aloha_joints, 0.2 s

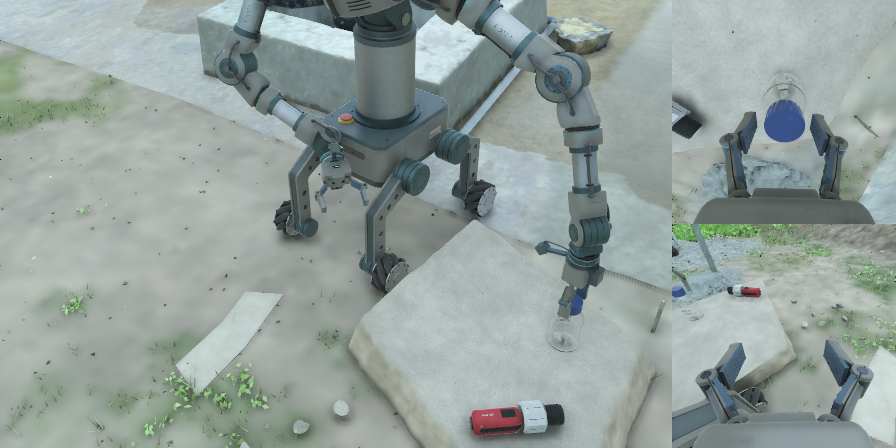R joints 56 16 -114 88 -70 -47 109, 323 137 320, 55 78 -30, 82 -57 1, 96. L joints 14 71 -51 52 128 -28 -145, 178 696 228, 0 0 -100, -100 0 0, 69. Torso joints 40. Base. Camera 1340 1121 1421, -55 -55 -63, -68 73 -5
[0.238, 1.232, -0.894, 0.907, 2.239, -0.481, -2.523, 0.72, 0.976, 0.279, -1.985, 1.534, -1.213, -0.817, 1.903, 1.00, 0.040, 0.000, 0.000, 0.000]

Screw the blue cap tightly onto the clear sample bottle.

[0.209, 1.273, -0.892, 0.965, 2.249, -0.461, -2.500, 0.72, 0.976, 0.279, -1.985, 1.534, -1.214, -0.817, 1.904, 1.00, 0.040, 0.000, 0.000, 0.000]
